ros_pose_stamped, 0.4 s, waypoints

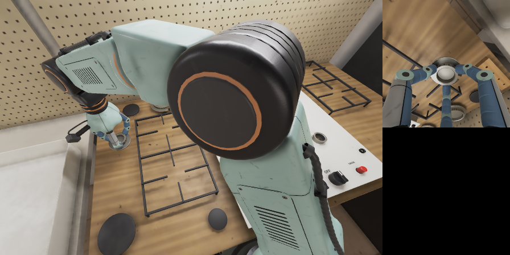R 415 338 910, 0 0 -100, 98 19 0, 42, tips 0 -29 146, 25 14 146, -25 15 146. Base. Head -17 53. Camera 65 188 1349, 58 -18 -79, -30 -96 0
pose: {position: {x: 0.4145, y: 0.3380, z: 0.9096}, orientation: {x: -0.638, y: -0.770, z: -0.002, w: 0.001}}
gripper: {position: 0.0419}
thumb: {thumb_x: 0.0000, thumb_y: -0.0291, thumb_z: 0.1461}
index: {index_x: 0.0246, index_y: 0.0138, index_z: 0.1460}
middle: {middle_x: -0.0253, middle_y: 0.0153, middle_z: 0.1460}
base: {forward: 0.0000, left: 0.0000, turn_left: 0.000}
head: {pan: -0.300, tilt: 0.918}

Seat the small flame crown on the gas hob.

pose: {position: {x: 0.3785, y: 0.2010, z: 0.9370}, orientation: {x: -0.568, y: -0.823, z: 0.000, w: -0.001}}
gripper: {position: 0.0273}
thumb: {thumb_x: 0.0000, thumb_y: -0.0079, thumb_z: 0.1372}
index: {index_x: 0.0000, index_y: 0.0000, index_z: 0.1327}
middle: {middle_x: -0.0013, middle_y: -0.0017, middle_z: 0.1329}
